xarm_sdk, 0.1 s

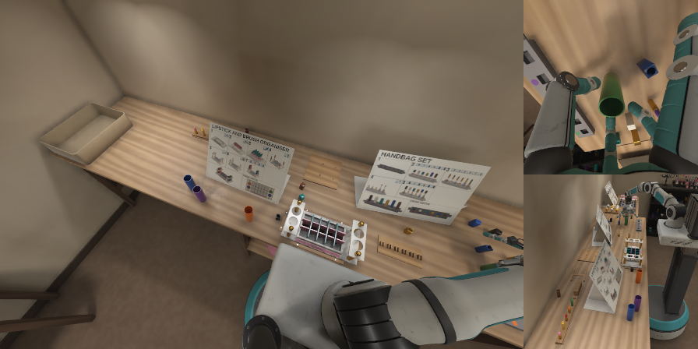R 443 -608 898, 0 0 -100, 28 -96 -1, 60, tips 0 -38 147, 113 -36 129, 22 31 147, -22 31 147, -111 -36 131. Base. Camera 8 209 1677, 52 20 -83, 36 -93 0
arm.set_servo_cartesian([442.8, -608.3, 897.7, -179.7, 0.2, 16.0])
arm.set_gripper_position(321)
arm.move_thumb(0.0, -38.0, 146.9)
arm.move_index(112.8, -36.5, 129.1)
arm.move_middle(22.2, 30.5, 146.5)
arm.move_ring(-22.3, 30.6, 146.5)
arm.move_little(-111.4, -36.1, 130.5)
base.move(0.0, 0.0, 0.0)

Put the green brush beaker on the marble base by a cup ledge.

arm.set_servo_cartesian([442.9, -608.4, 897.7, -179.7, 0.2, 16.0])
arm.set_gripper_position(272)
arm.move_thumb(0.0, -32.0, 146.9)
arm.move_index(112.6, -37.0, 129.2)
arm.move_middle(19.2, 26.5, 146.5)
arm.move_ring(-19.3, 26.6, 146.5)
arm.move_little(-112.4, -37.1, 129.5)
base.move(-0.2, 0.1, 0.0)
